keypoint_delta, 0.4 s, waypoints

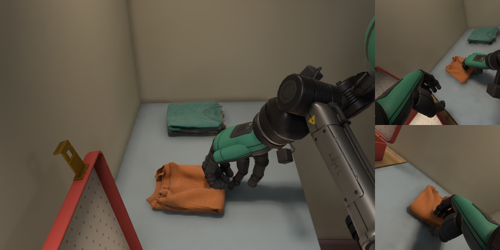R 52 599 704, -25 97 2, -96 -25 10, 28, tips 15 25 124, 21 68 125, 4 69 126, -13 69 122, -28 71 109. L 69 431 520, 5 99 9, 89 0 -46, 29, tips 15 -25 124, 21 -69 125, 4 -69 125, -13 -69 122, -27 -71 109. Base. Camera 630, -3 53 85, 100 5 0

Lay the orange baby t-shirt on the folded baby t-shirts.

R499512500503501499495499500t500500500m500500500r500499500l500500500 L509496498499500496499500497t500500500i500499500m500499500r500500500l500500500 B500500500
